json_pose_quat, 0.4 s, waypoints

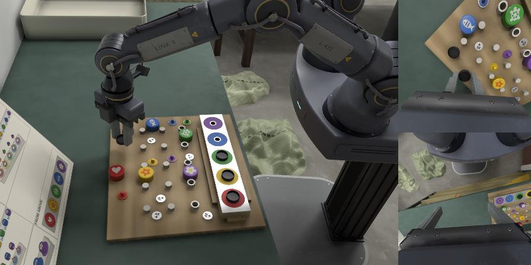R 313 -85 305, 0 0 -100, 0 100 0, 110. L 641 237 57, 0 0 -100, -81 58 0, 29. Base. Camera 491 890 679, -4 -74 -67, -100 -2 7
{"right": {"position": [0.313, -0.085, 0.305], "rotation": [0.001, 0.000, -1.000, 0.000], "gripper": 0.110}, "left": {"position": [0.641, 0.237, 0.057], "rotation": [0.001, -0.457, 0.889, 0.000], "gripper": 0.029}, "base": [0.000, 0.000, 0.000]}

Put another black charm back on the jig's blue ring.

{"right": {"position": [0.312, -0.085, 0.305]}, "left": {"position": [0.483, 0.211, 0.064], "gripper": 0.025}}
